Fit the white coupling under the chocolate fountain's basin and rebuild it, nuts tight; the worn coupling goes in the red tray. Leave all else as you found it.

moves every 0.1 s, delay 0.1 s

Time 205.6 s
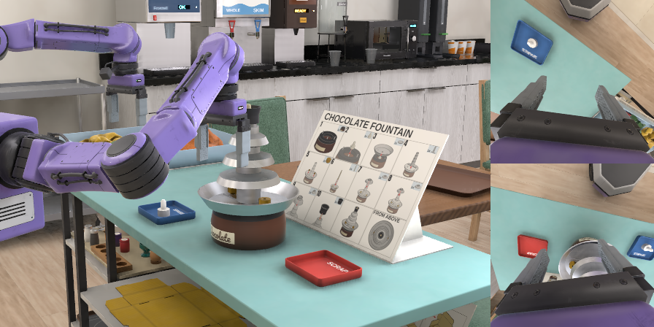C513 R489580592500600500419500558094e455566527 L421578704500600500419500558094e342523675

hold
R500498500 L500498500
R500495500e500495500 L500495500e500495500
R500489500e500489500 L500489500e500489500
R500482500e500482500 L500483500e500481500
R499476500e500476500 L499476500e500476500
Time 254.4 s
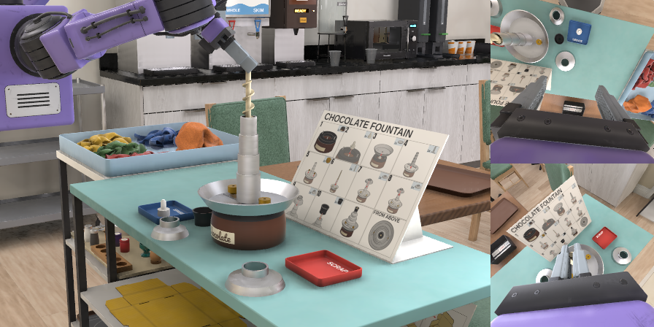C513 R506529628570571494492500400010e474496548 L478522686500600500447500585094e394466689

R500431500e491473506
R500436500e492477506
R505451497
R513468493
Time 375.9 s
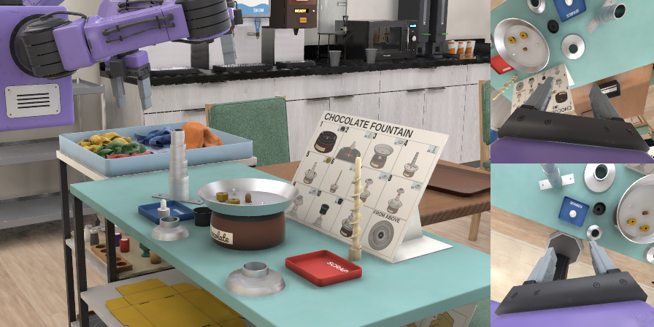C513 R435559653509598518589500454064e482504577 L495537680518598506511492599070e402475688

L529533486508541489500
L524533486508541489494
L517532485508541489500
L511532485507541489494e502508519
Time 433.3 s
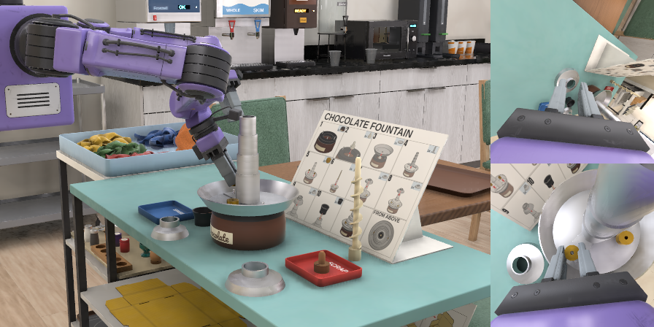C513 R495604642550587494488500401025e482530567 L495579731536584460557446438026e394522734

R499507500
R499507500
R499508500
R500506500
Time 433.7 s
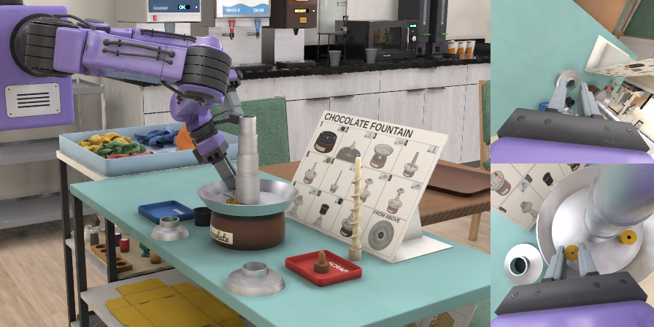C513 R495606642550587494488500401025e482531568 L495579731536584460557446438026e394522734

hold
hold
hold
R499499500500513500500
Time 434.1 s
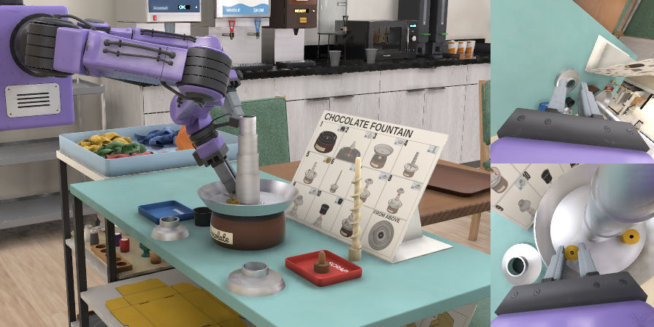C513 R495607642549587494488500401025e482531568 L495579731536584460557446438026e394522734

R499498500500528500500e501502523
R498498499501545500500
R498498499501556499500
R498498499501563499500e498493547
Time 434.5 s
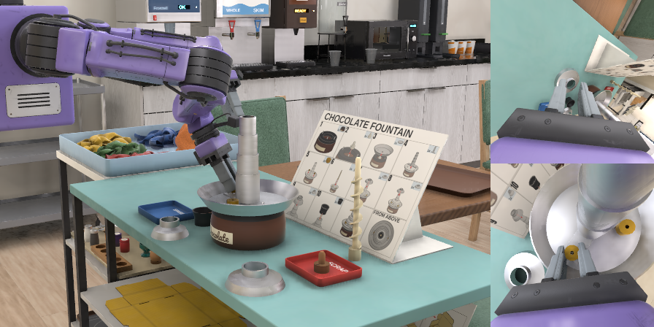C513 R495607642545587479458500409025e483531577 L495580731536584460557446438026e394522734

R498498500500567499500
R497498500501570500500e496493537
R497498501500572499500
R498498501500573499500e496496522
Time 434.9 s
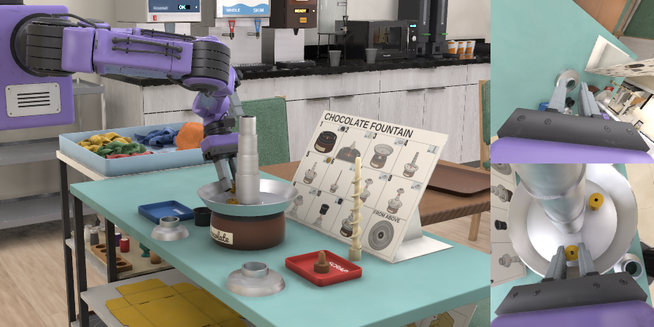C513 R495607641518587453407499463025e481528590 L495580731536584460557446438026e394522734

R498498501500574499500
R498498501501575499500e500498500
R498499501500573499500
R498499501500565499500e504499482
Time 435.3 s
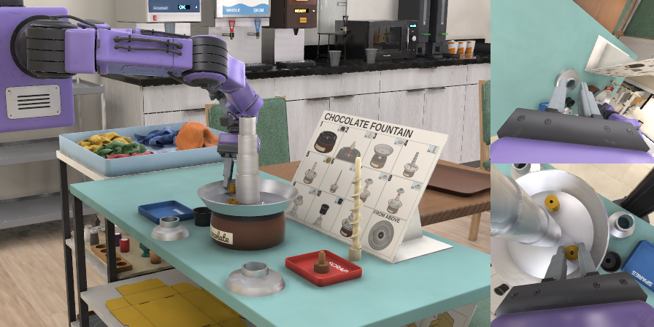C513 R494607641478587455410499544025e481527592 L495579731536584460557446438026e394521734

R499499501500551500511
R500499501500521500500
R500499500500490499500
R501499500500459499500e497501517
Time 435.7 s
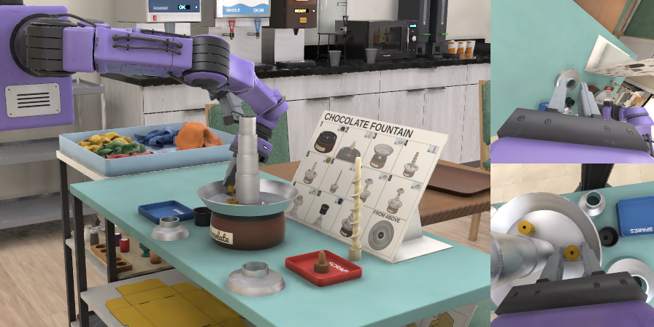C513 R494607642459586471441499581036e482527589 L495579731536584460557446438026e394522734

R501499500500440499500
R502499501500429500500e497503512
R502499500499424500500
R502499500499423500500e501507491
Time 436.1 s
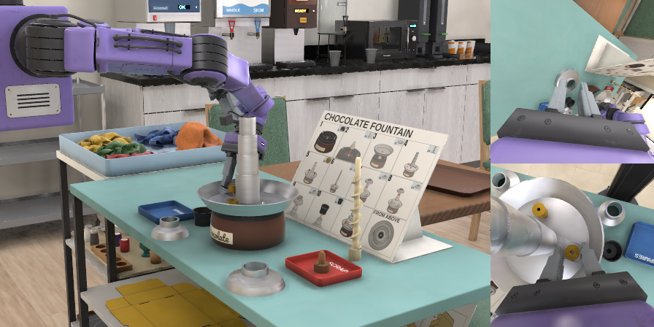C513 R494607642485587453405499530036e481527593 L495580731536584460557446438026e394522734

R502499501499423499500
R502499501500424499500e505509468
R501499502500424500500
R501500501500424500500e503513451
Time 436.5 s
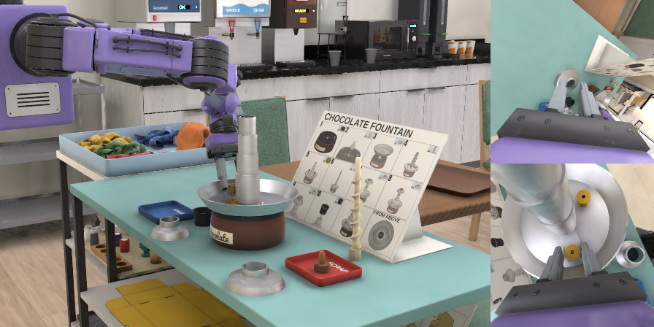C513 R495607642526587458416500447036e482529585 L495580731536584460557446438026e394522734

R501499502500425500500
R501500501500434499500
R501500501500448499481e497503454
R501500501500477499500
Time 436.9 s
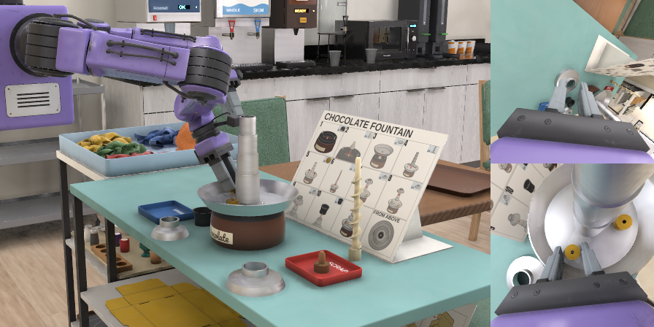C513 R495607642548587490480500402033e482532568 L495579731536584460557446438026e394522734

R500500500500506499500
R500500499500533500500e502501527
R500500499500549500500
R500500499500558500500e500498546
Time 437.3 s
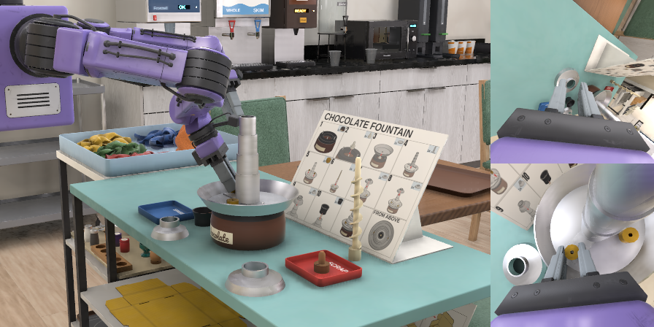C513 R495607642548587487474500403025e482532573 L495580731536584460557446438026e394522734

R499500499500562500500
R499500499500563499500e497493542
R499500500500564499500
R499500500500566499500e495495529
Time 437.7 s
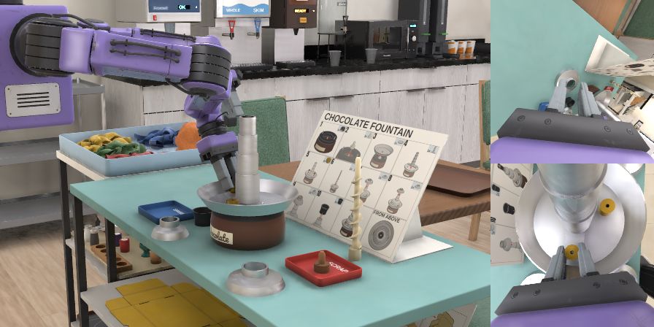C513 R495607642529587459419499441025e482529587 L495580731536584460557446438026e394522734

R498500500500568499500
R498500500500569499500
R498501500500569499500e499498508
R498501500500569499500
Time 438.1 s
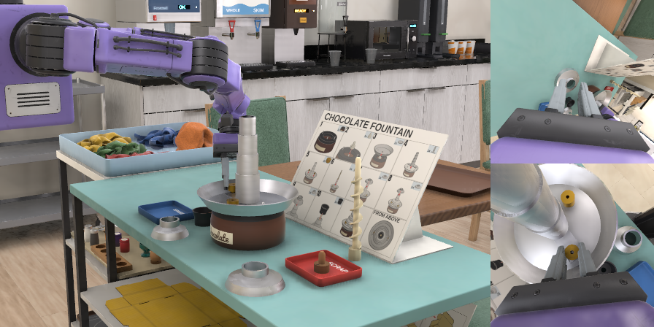C513 R494607642493587450401499512025e481527593 L495580731536584460557446438026e394521734

R498501501500567500500
R498501501500559500500e504501483
R498501500500546500511
R499501500500519500500
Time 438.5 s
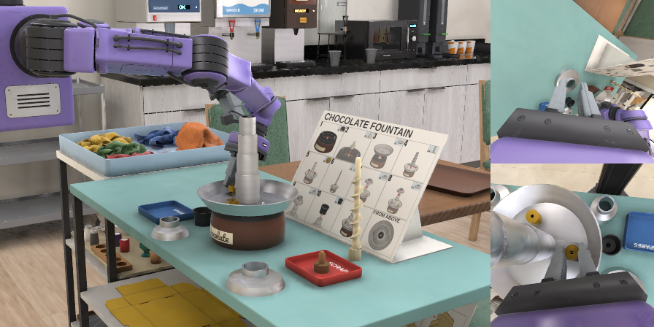C513 R494607642463587467433499574025e482527589 L495579731536584460557446438026e394522734

R500501500500490500500
R501499500500462499500e497501515
R502499501500443499500
R502499500499433499500e497503514
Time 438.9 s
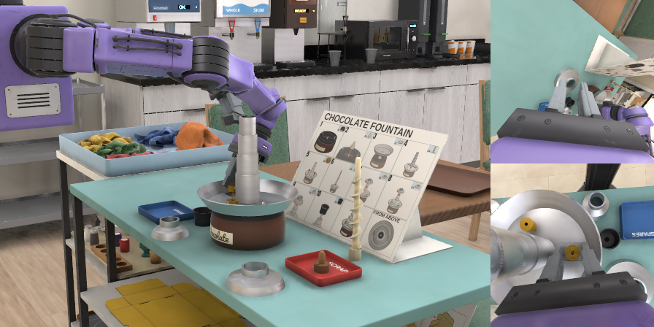C513 R494607642467587463425499566036e481528591 L495579731536584460557446438026e394522734

R502499500499428500500
R502498500499427500500e501504494
R502498500500427500500
R501499501500427500500e504508473
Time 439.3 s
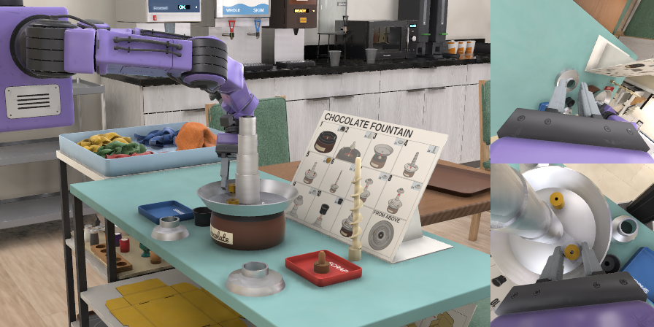C513 R494607642503587450400500493036e481528591 L495579731536584460557446438026e394522734

R501499501500427499500
R501500501500428499500e503513457
R502500502500430499500
R502501501500438499500e499510452
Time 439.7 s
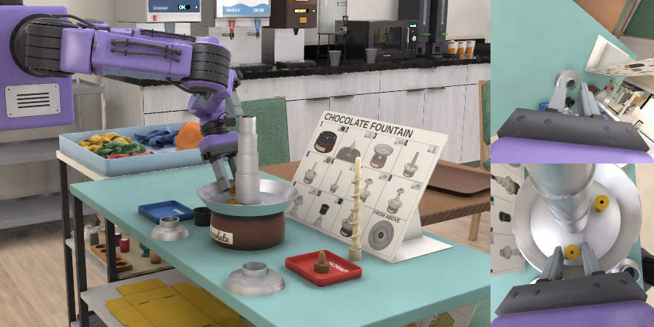C513 R495607642538587469437500422036e482532578 L495579731536584460557446438026e394522734

R501500501500449499500
R501500501500467499500
hold
hold
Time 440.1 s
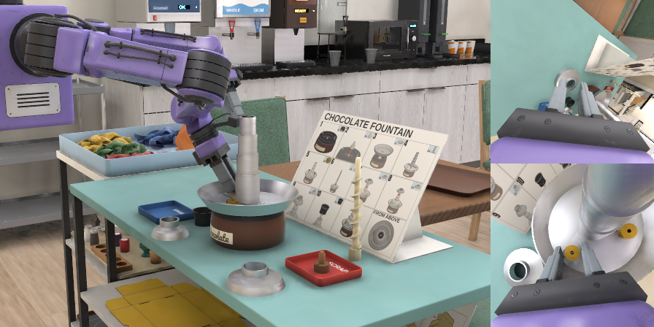C513 R495607642550587493486500401036e482533567 L495579731536584460557446438026e394522733

hold
hold
hold
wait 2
R500500500
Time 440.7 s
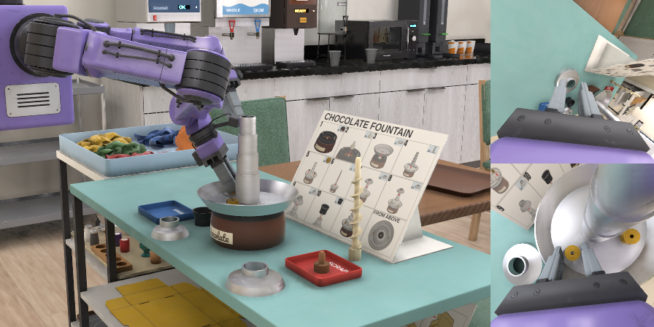C513 R495607642550586494488500401036e482533567 L495579731536584460557446438026e394522734

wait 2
R500500499500513500481e500504511
R499499499500527500500
R499499499500544500500
R499499500500556500500e501495544
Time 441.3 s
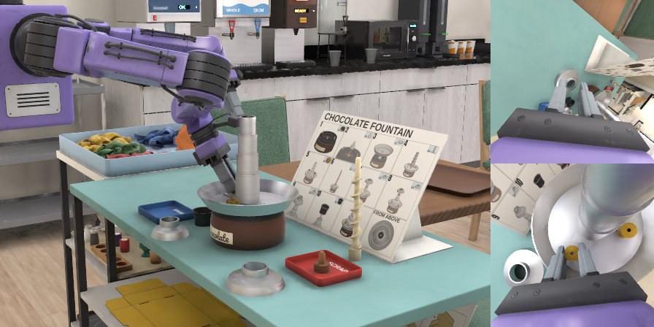C513 R495607642547587483466500406025e482533573 L495580731536584460557446438026e394521734

R498499500500564500500
R498499500500568500500e497491544
R498499501500570500490
R498500501501571500500e495495529
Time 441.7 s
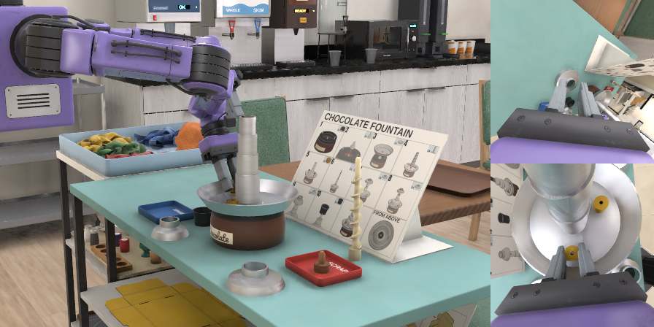C513 R495607641523586455411499454025e482530587 L495579731536584460557446438026e394522734

R498500501501573499500
R498500502501574499500e498499512
R499500502500575499500
R499500502500573499500
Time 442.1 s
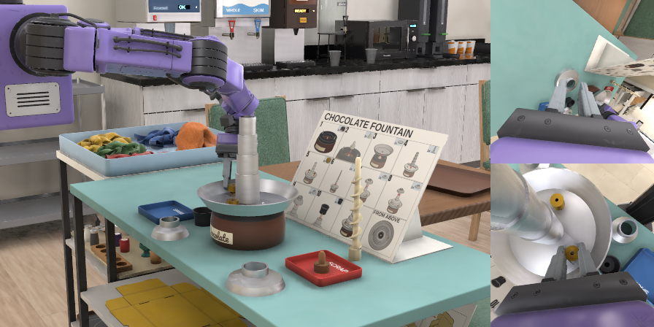C513 R494607641483586453406499533025e481529593 L495580731536584460557446438026e394522734

R499500502500565499500e504499483
R500501502500551499511
R501500501500521499500
R502500500500490499500
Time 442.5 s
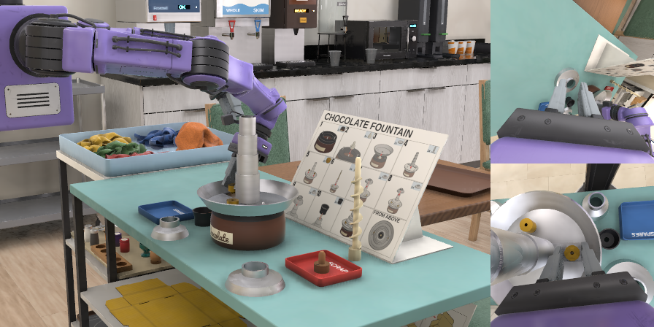C513 R494607642459586471441500581036e482528588 L495579731536584460557446438026e394522734

R501499500500460500500e496501514
R501499500500440500500
R501499501500429500500e497503511
R502499500500424499500
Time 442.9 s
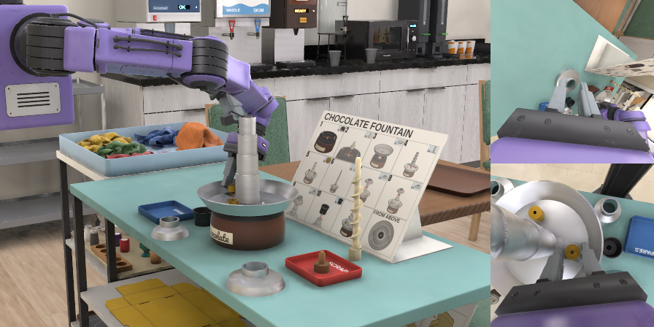C513 R494607642480587454408499539036e481528593 L495579731536584460557446438026e394521734

R502499500500423499500e502506490
R502499501500423499500
R502499501499424500500e504511469
R501499502499424500500
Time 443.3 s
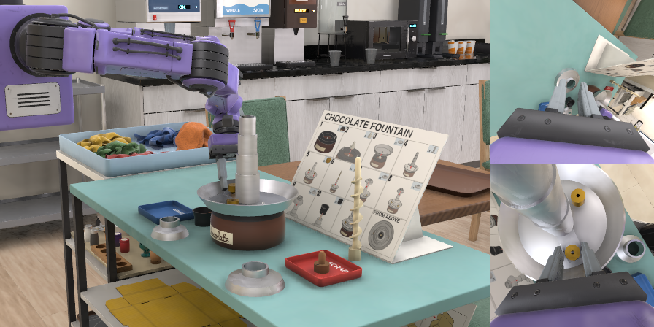C513 R495607642522587456411500455036e482530587 L495579731536584460557446438026e394522733

R501500502499424500500e502514452
R501500502500426499500
R501500501500434499500
R501500501500448499481e496504454
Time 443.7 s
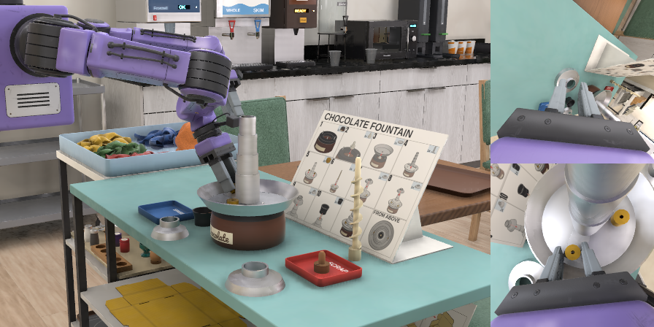C513 R495607642547587486472500404036e482533571 L495579731536584460557446438026e394522733

R501500500500477499500
R501500500500506500500
R500500500500533500500
R500500499500549500500e502500542
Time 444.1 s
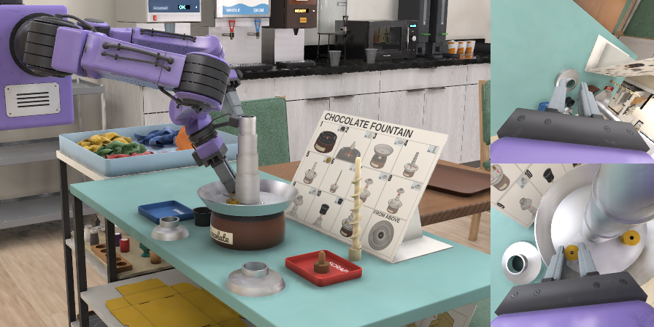C513 R495607642549587490482500402025e482534569 L495579731536584460557446438026e394521734

R500500499500558500500
R499500499500562499500
R499500499500564499500e498491542
R499500500500565499500
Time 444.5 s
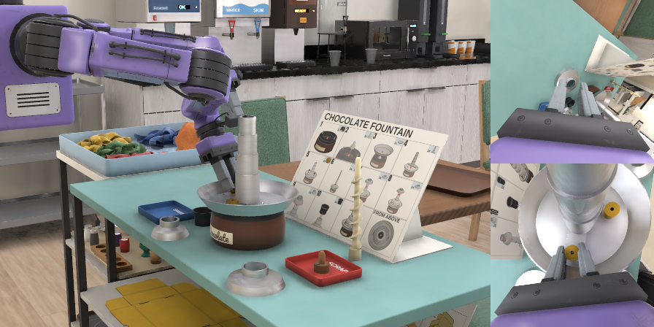C513 R495607642532587462425499434025e482532583 L495579731536584460557446438026e394522734

R499500500500566499500e496493531
R499500500500567499500
R499500501500569499500e496497515
R499500501500570499500
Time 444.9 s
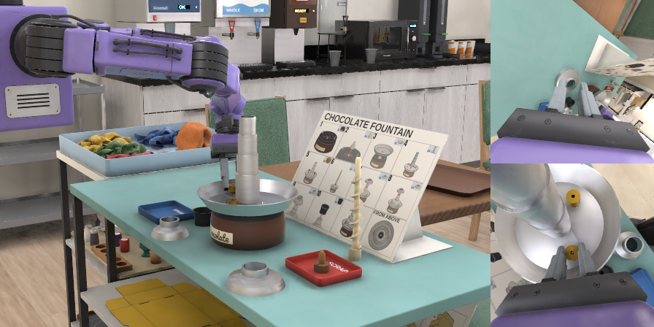C513 R494607641498586450400499502025e481529592 L495579731536584460557446438026e394522734

R499500501500570499500e501500499
R499501501500567499500
R499501501500559499500
R500501501500546499511
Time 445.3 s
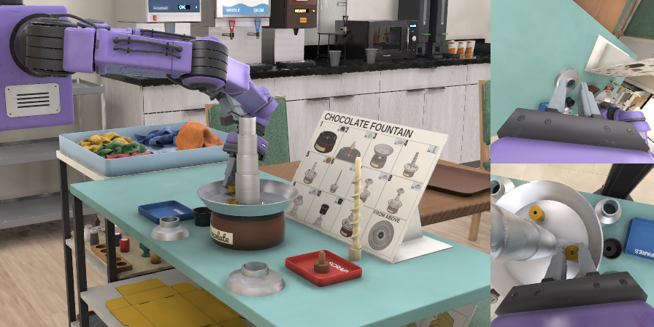C513 R494607642465587464428499569025e481529590 L495579731536584460557446438026e394522734

R500501501499519499500e501501493
R501500500499490499500
R501499501500462500500
R502499500500444500500e496502517
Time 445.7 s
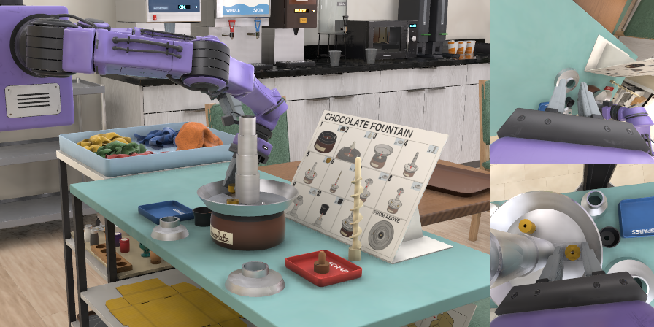C513 R494608642464587465430500571036e481529590 L495579731536584460557446438026e394522734

R502499500500433500500
R502499500500429500500e499504503
R502498500500427499500
R502499501500427499500e503507483
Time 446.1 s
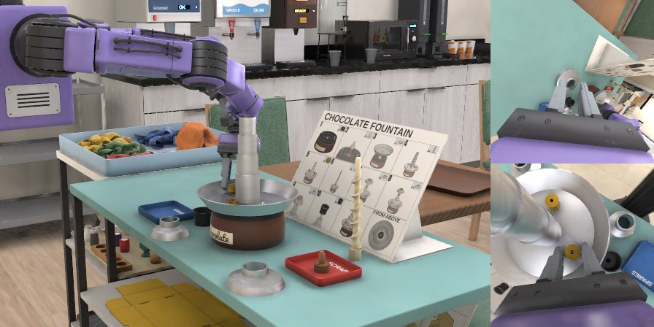C513 R494608642498587451400499503036e481529592 L495580731536584460557446438026e394522734

R502499501500427499500e504509474
R501499502499427500500e503514465
R501500501499428499500
R501500501500430499500e500513451
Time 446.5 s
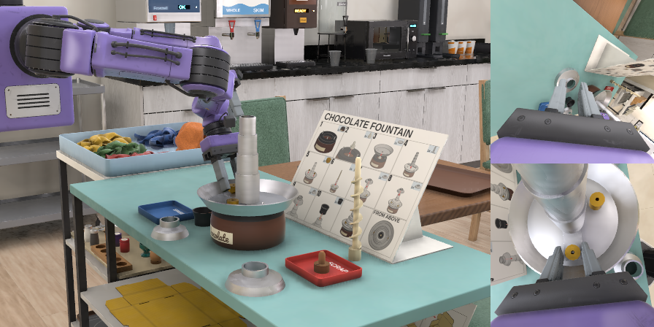C513 R495607642535587465430500429036e482533582 L495579731536584460557446438026e394522734

R502500501500438499500
R501500501500450499500
R501500501500467499500
hold
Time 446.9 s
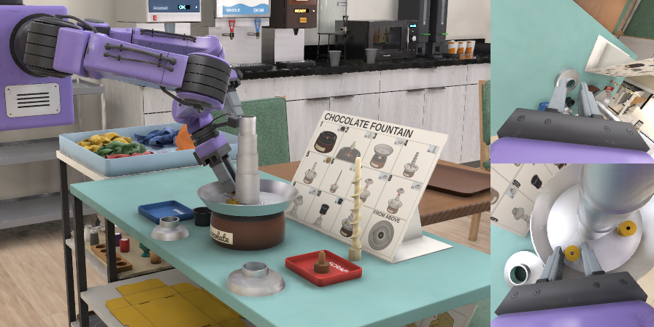C513 R495607642549587492483500401036e482534568 L495579731536584460557446438026e394522734

hold
hold
hold
hold
R500499499500513500481e500504512
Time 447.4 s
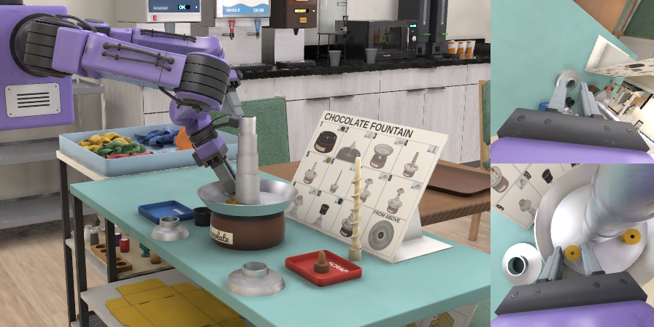C513 R495608642550586495489500401036e481534567 L495579731536584460557446438026e394522734

R499499499500528500500
R499499500500545501500
R498499500500557501500e501496546
R498499500500564500500
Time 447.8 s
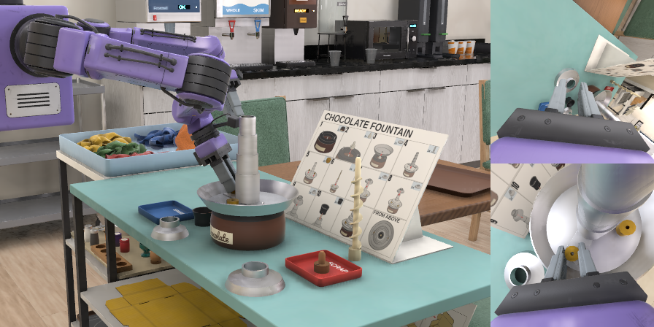C513 R495607642545587479458500409025e482534576 L495580731536584460557446438026e394522734

R498499501500568499500e497492544
R498500501500570499500
R498500502501571499500e496491532
R498500502501573499500e497493523
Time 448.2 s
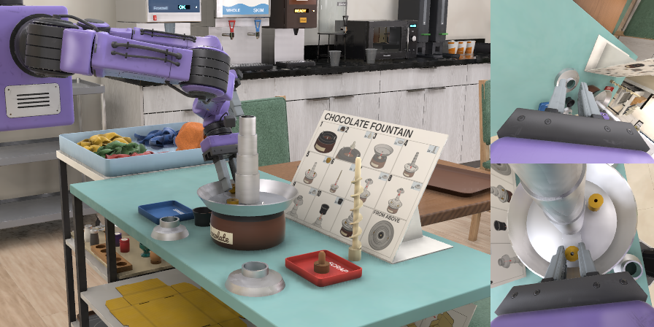C513 R495607641518586453407499463025e481531589 L495579731536584460557446438026e394522734

R498500503501574499500
R499500503501575499500e500498500
R499500503500573499500
R500501503500565499500
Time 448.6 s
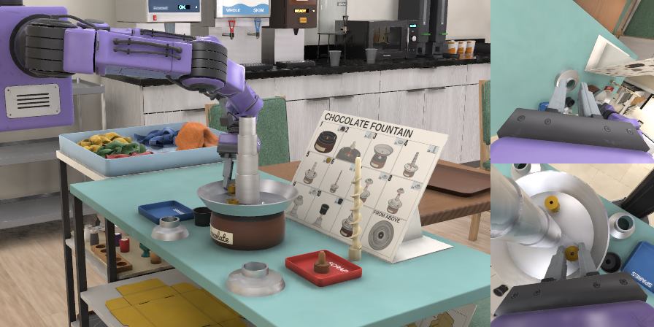C513 R494607641477586455410499543025e481530592 L495579731536584460557446438026e394522734

R500501503500551499511e504499482
R502501502500521499500
R502500501500490499500
R502499500500459499500e497502515
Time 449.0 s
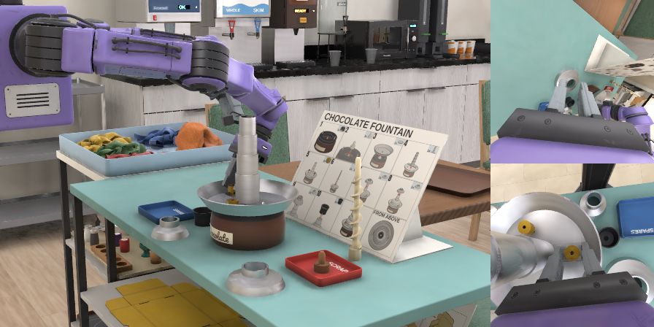C513 R494608642459586470441500580036e482529589 L495579731536584460557446438026e394522734

R501498500500440499500
R501498500500429500500e497504510
R502499500500425500500
R502499500499424500500e501507490
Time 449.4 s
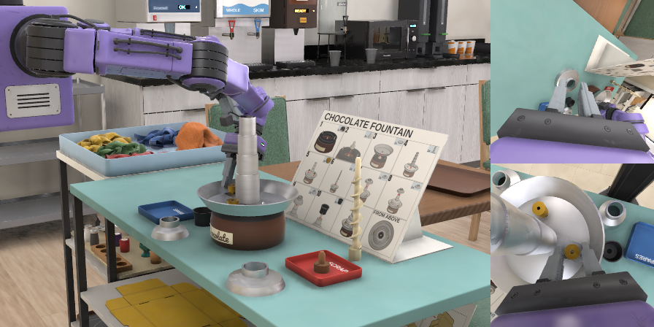C513 R494607642485587453404500529036e481530592 L495579731536584460557446438026e394522734

R502500501500423499500
R501499501500423499500e504511469
R501499502500423499500e503513459
R501500502499424500500
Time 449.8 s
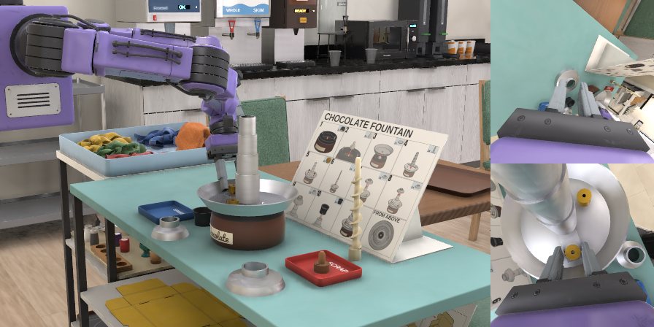C513 R495607642527587459416500446036e482533583 L495580731536584460557446438026e394522734

R502500502500426499500e499510445
R502500501500435499500
R501500501500448499481e496503454
R501499501500476499500
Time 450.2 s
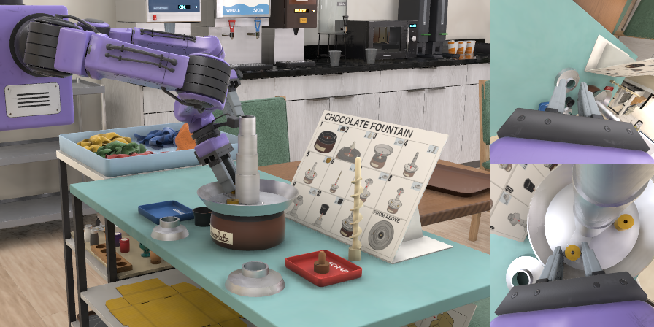C513 R495608642549587490480500402033e481535567 L495579731536584460557446438026e394522734

R500500501500505500500
R500499500500533500500e502502528
R499499499500550500500
R499499499500559500490e501498548
